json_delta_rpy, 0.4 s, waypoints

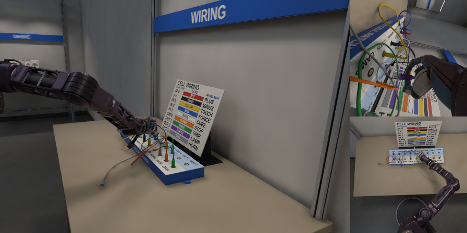R 477 -537 124, 72 -51 -47, 66 72 22, 1, tips 13 28 90, 20 47 92, 6 38 52, -9 36 47, -18 35 43. Base. Camera -501 -1035 481, 89 38 -25, 40 -92 3

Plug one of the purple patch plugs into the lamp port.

{"arm": {"position": {"x": -8.9, "y": -10.6, "z": -0.6}, "rotation": {"roll": 2.2, "pitch": -1.9, "yaw": -18.9}, "grip": 0.00, "thumb": {"thumb_x": 4.0, "thumb_y": 10.0, "thumb_z": -4.0}, "index": {"index_x": -2.6, "index_y": -10.3, "index_z": -6.6}, "middle": {"middle_x": 0.0, "middle_y": 0.0, "middle_z": 1.0}, "ring": {"ring_x": -0.3, "ring_y": -0.6, "ring_z": 0.3}, "little": {"little_x": 0.4, "little_y": 0.0, "little_z": 0.4}}, "base": {"forward": -0.4, "left": -0.2, "turn_left": 0.0}}
